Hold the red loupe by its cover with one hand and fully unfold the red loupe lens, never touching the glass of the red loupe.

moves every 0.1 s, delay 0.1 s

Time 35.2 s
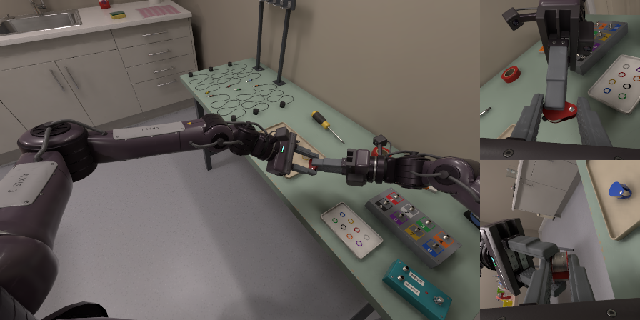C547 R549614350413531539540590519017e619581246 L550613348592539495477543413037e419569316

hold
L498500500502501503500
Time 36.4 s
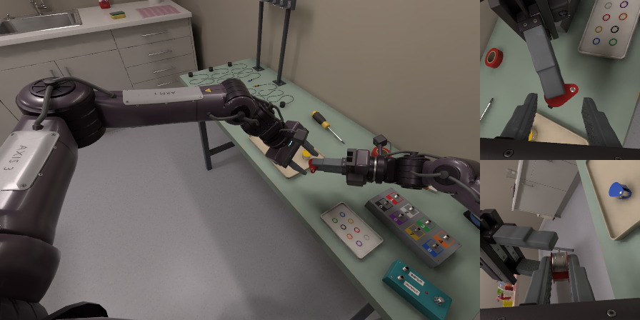C547 R549614350413531539540590519017e619581246 L547615351570572500444554438048e430551321

L498501503511505512494
L498501503512506513500
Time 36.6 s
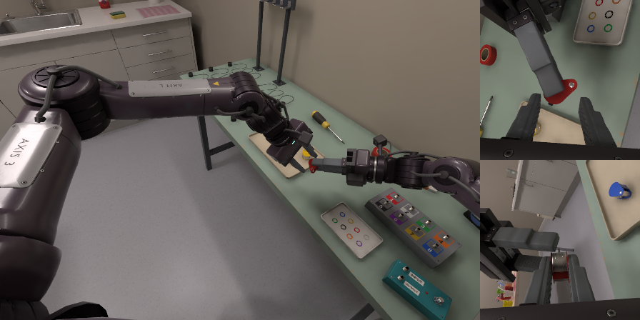C547 R549614350413531539540590519017e619581246 L547615352563578504436554445043e434546321

L498500503512506513497
L498500502511505512495
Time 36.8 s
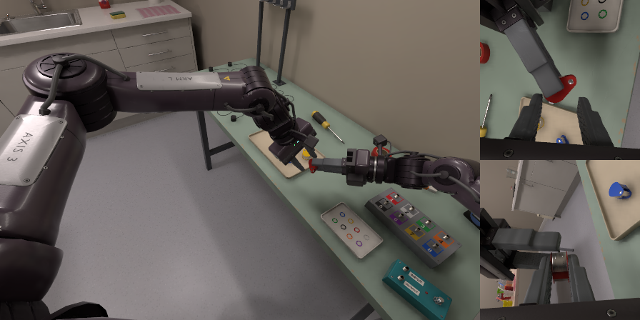C547 R549614350413531539540590519017e619581246 L546616353555583508428552453039e439542321

L497501503511505512496
L496501502508501509500
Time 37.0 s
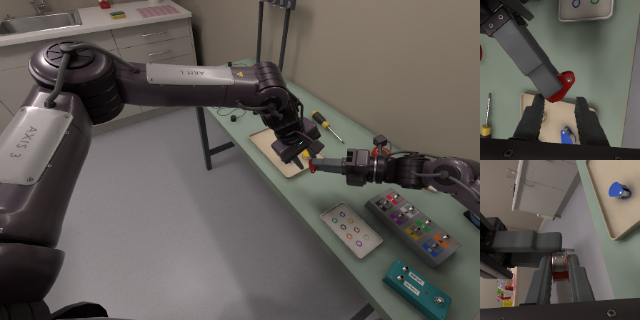C547 R549614350413531539540590519017e619581246 L546616354547587513422548461034e443538320

L494502498500492503500
L493503496494485498500
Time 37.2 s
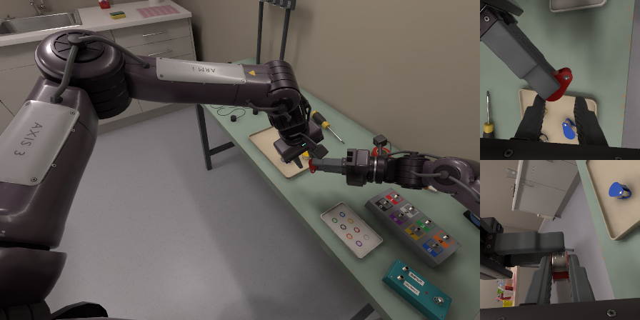C547 R549614350413531539540590519017e618581246 L545616355541589519418545465032e447536320

L492503496492483496500
L493502496492483496500
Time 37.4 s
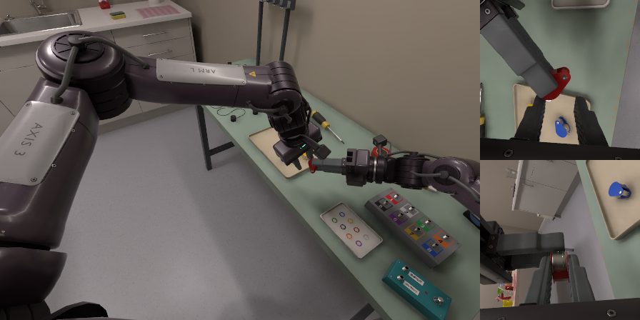C547 R549614350413531539540590519017e618581246 L544617354540590519423544454032e446537320

L495502495493483496500
L495502494493483496500
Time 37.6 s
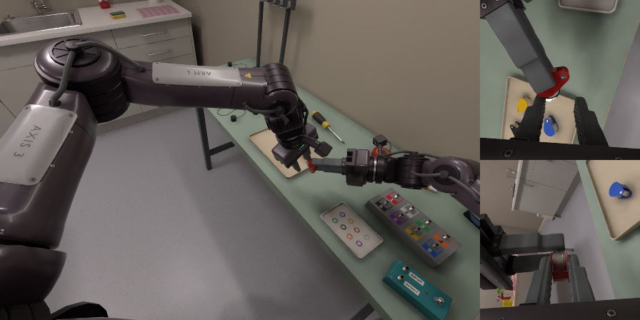C547 R549614350413531539540590519017e619581246 L543618353540590519431543442032e445539320

L495502494492484496500
L495502494492484497500
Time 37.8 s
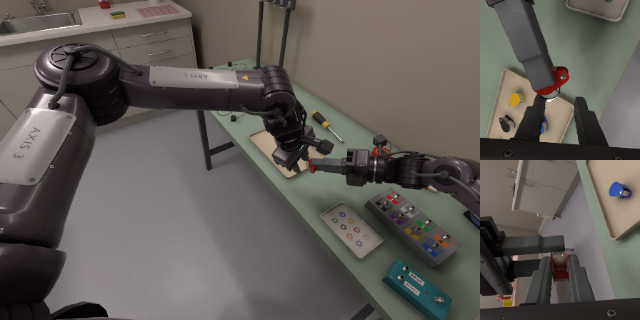C547 R549614350413531539540590519017e619581246 L542618352540590520441542431032e443540321

L496502494492483497500
L497502493493483496500
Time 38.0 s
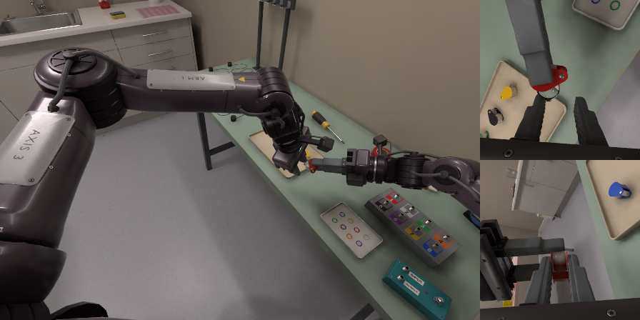C547 R549614350413531539540590519017e619581246 L541619351540590519451538421032e442542321

L497502493493483496500
L497501493493484496500
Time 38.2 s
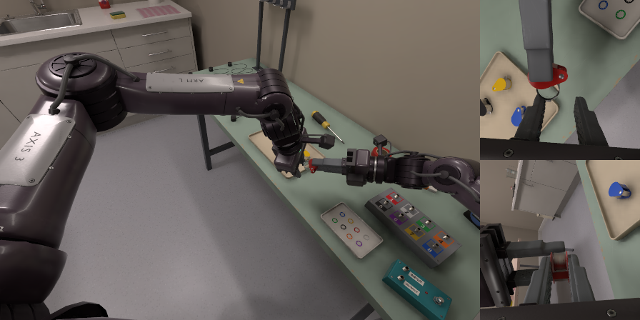C547 R549614350413531539540590519017e619581246 L541620350540590519464535413032e441544321

L497501493492484496500
L498501493492483496500
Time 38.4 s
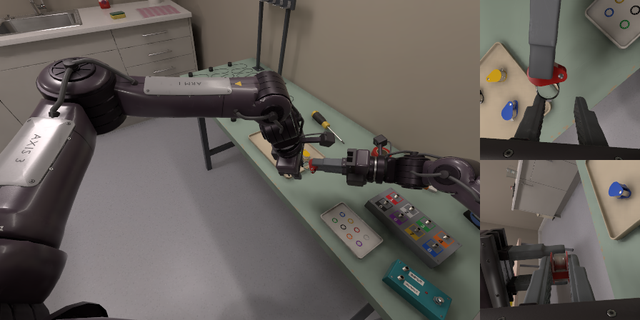C547 R549614350413531539540590519017e619581246 L540620349540590519476531408032e440545321

L499501492493483496500
L500500492493484496500
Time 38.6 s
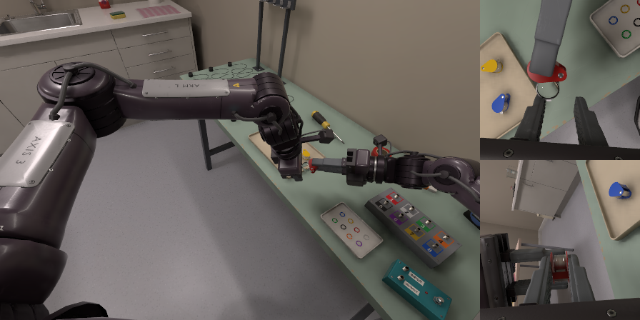C547 R549614350413531539540590519017e619581246 L540620347540590519490525404032e440547322

L500500492492484496500
L500500492492484496500
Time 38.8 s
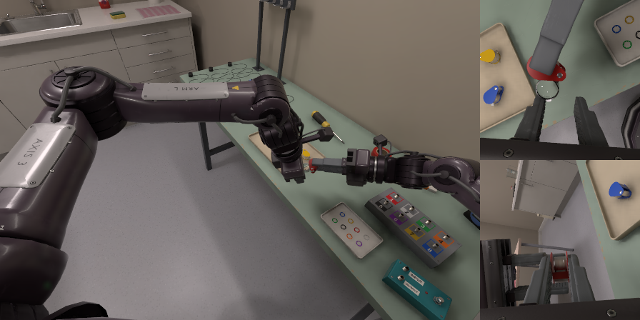C547 R549614350413531539540590519017e619581246 L540621346540589520503520402032e439548322

L500500492493483497500
L501500493493483497500
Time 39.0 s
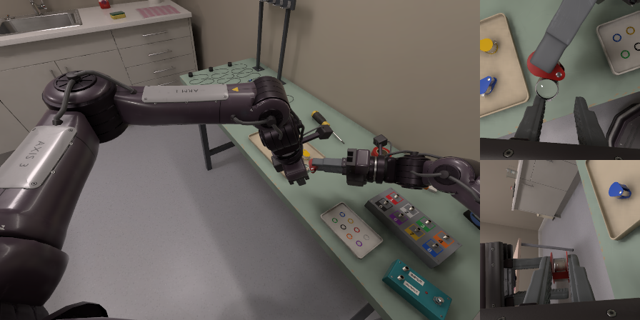C547 R549614350413531539540590519017e619581246 L540621344540590519516513402032e439550322

L502500493492484496500
L502499493492484496500
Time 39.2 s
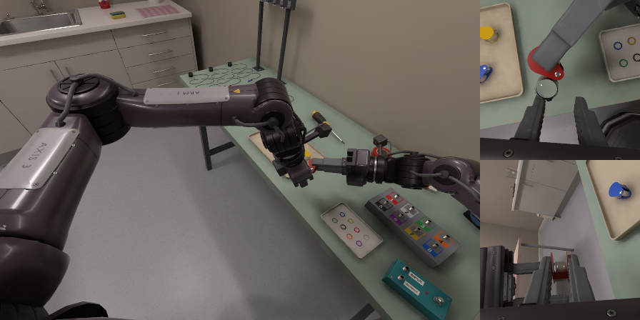C547 R549614350413531539540590519017e619581246 L541621343540590519530507405032e440551322

L502499493493483496500
L503499493493483496500
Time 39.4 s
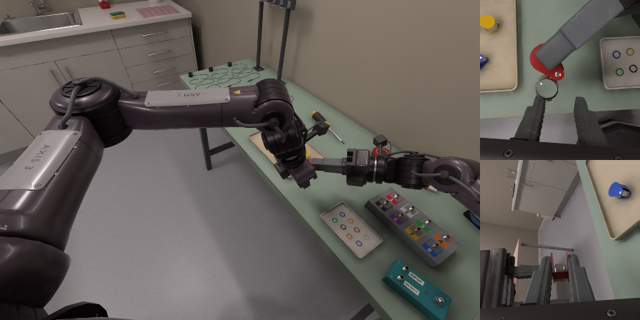C547 R549614350413531539540590519017e619581246 L541621341540590519542500409032e440553322

L504498494493484496500
L504498494493484496500e505503501
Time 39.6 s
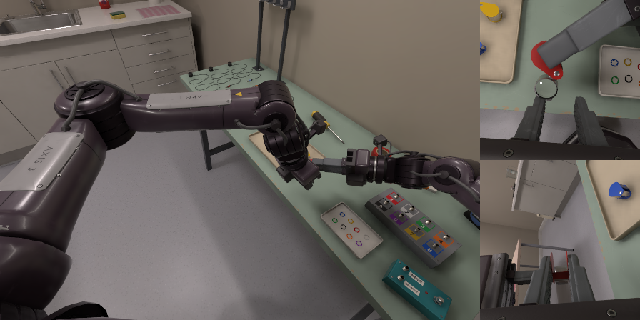C547 R549614350413531539540590519017e619581246 L542621340540590519554494416032e441554322

L504498494492483496500e505502501
L504498495492483496500
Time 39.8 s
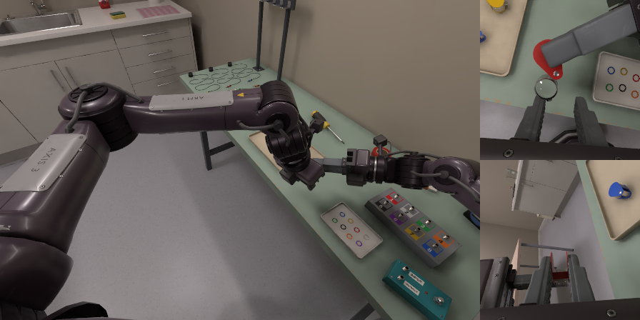C547 R549614350413531539540590519017e619581246 L543621339540590519563488424032e442555322

L505498495493483497500
L505497496493483497500
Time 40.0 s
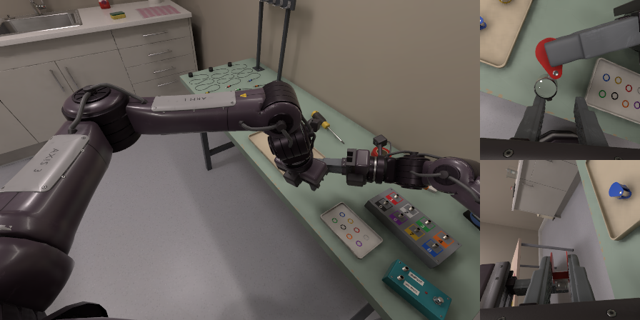C547 R549614350413531539540590519017e619581246 L545620338540589519573481434032e443556322

L505497497493484496500
L505497497493484496500
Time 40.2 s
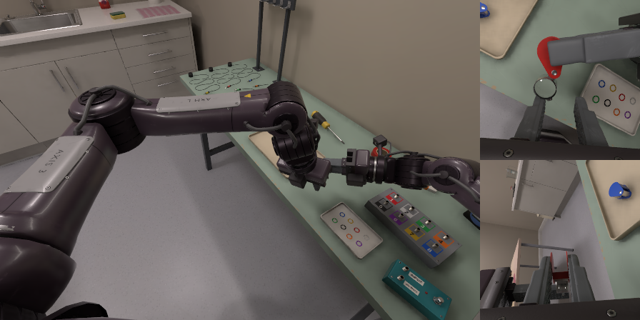C547 R549614350413531539540590519017e619581246 L546620337540590519580476445032e445556322

L505497497493483496500
L505496498493483496500
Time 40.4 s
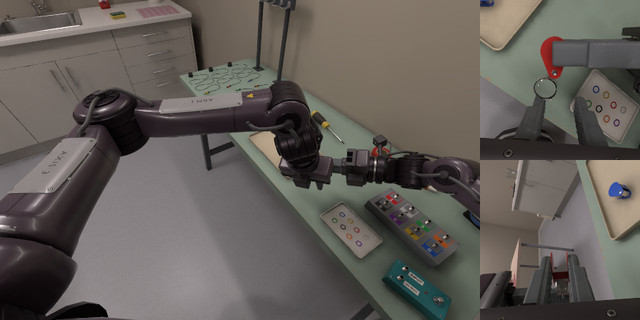C547 R549614350413531539540590519017e619581246 L547620337540590519586471457032e446558322

L505496498492484496500
L506496499492483496500
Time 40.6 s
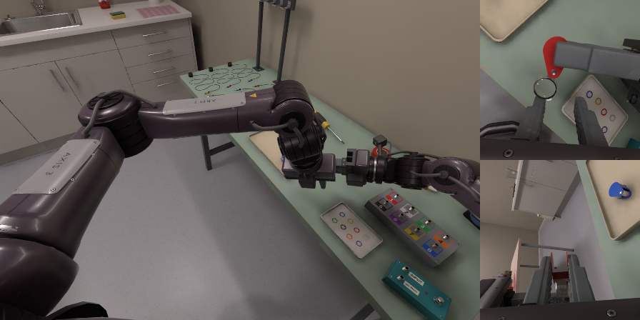C547 R549614350413531539540590519017e619581246 L549619336540589520590466471032e447559322

L506497500493483497500
L504497500495487497500
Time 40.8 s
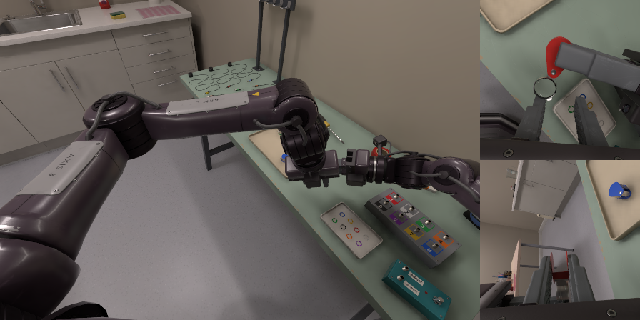C547 R549614350413531539540590519017e619581246 L550618336540590519591462485032e449559322

L501498499497494498500
hold
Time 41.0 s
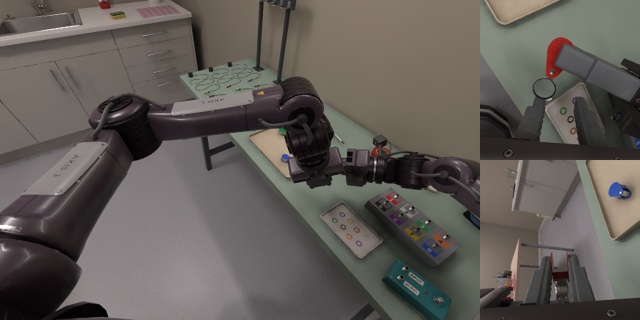C547 R549614350413531539540590519017e618581246 L551618336540590520592460497032e450560322

L499499499500500500500
hold
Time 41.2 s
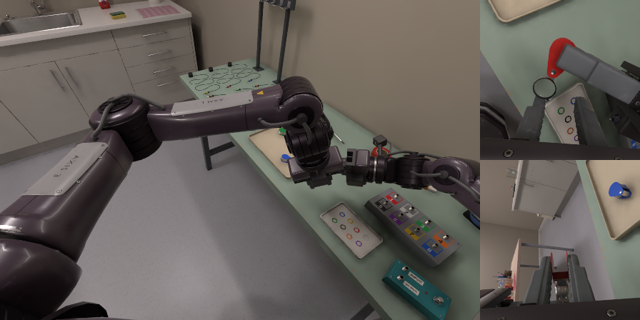C547 R549614350413531539540590519017e619581246 L552618336540590519591459499032e450560322

L499499498502499500500
L498499496505498500500
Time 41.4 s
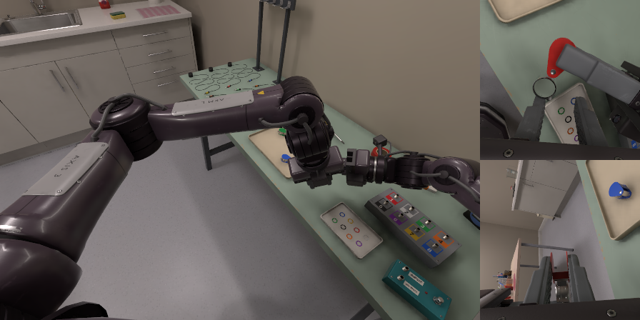C547 R549614350413531539540590519017e619581246 L552618336540590520591460499032e451560322

L496500495509497500500
L493500497513495500500e501495500
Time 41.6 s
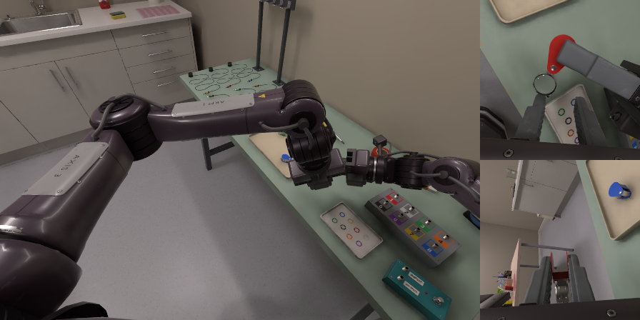C547 R549614350413531539540590519017e618581246 L551618335539589525592460499032e451560322

L491500500515493499500e500489501
L491500503516493499500e504485501
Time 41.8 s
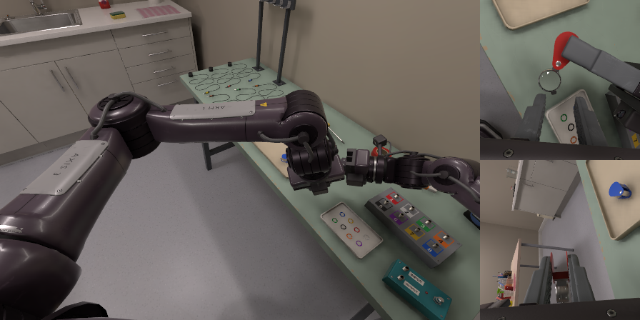C547 R549614350413531539540590519017e619581246 L550618335538585536591460498032e451559322

L492498507516493500500
L494496511516493500500
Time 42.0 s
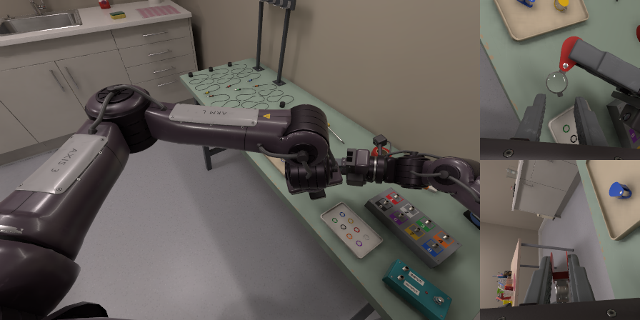C547 R549613350413531539540590519017e619581246 L548618337536580548591459498032e451555322

L497495512515493500500
L498495510514494499500e517488497
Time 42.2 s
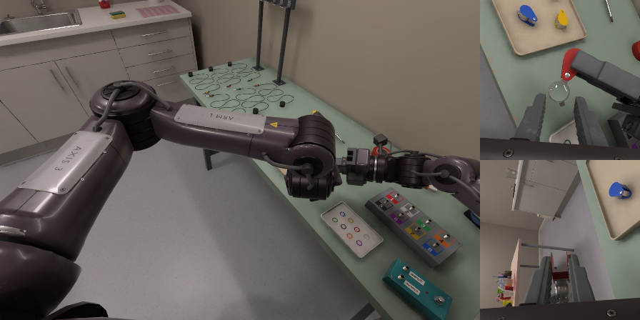C547 R549613350413531539540590519017e619581246 L547617339534573559591459498032e454553322

L498496507511495500500e517485496
Le509494497
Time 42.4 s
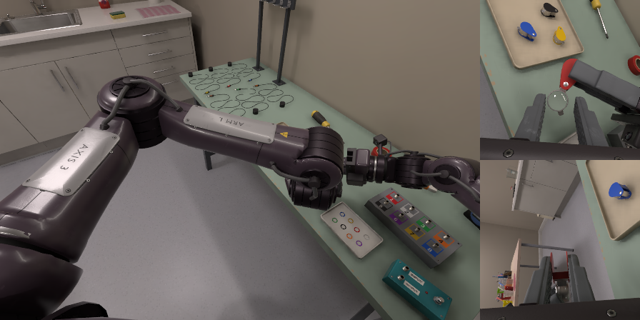C547 R549614350413531539540590519017e618582246 L547616342531567568591459498032e457552321

hold
L498500499500500500500
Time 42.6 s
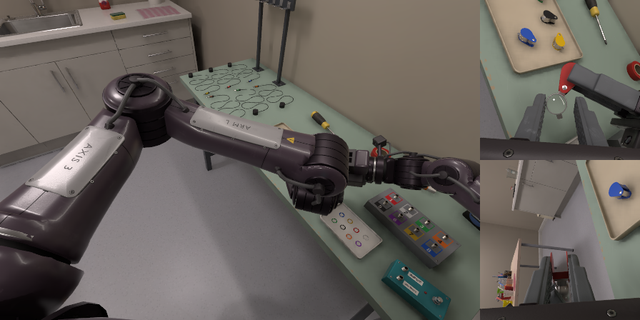C547 R549614350413531539540590519017e618581246 L547616342530565570591460498032e460550321

L498499499500500500496
hold
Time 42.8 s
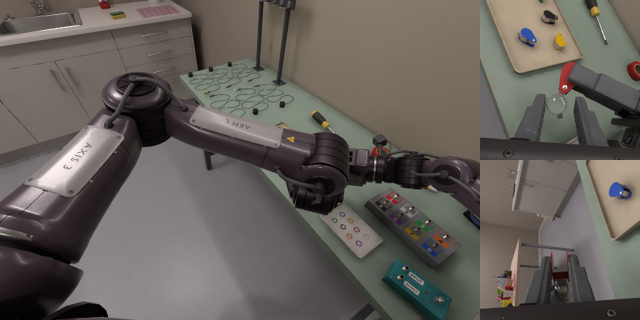C547 R549614350413531539540590519017e619581246 L547616342530565570591460498032e460550320

hold
L499499499
hold
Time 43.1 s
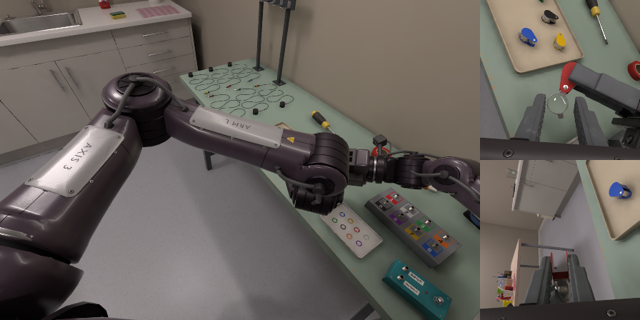C547 R549614350413531539540590519017e618581246 L547616342530565570591460498032e460550321

L499499499500500499496
hold
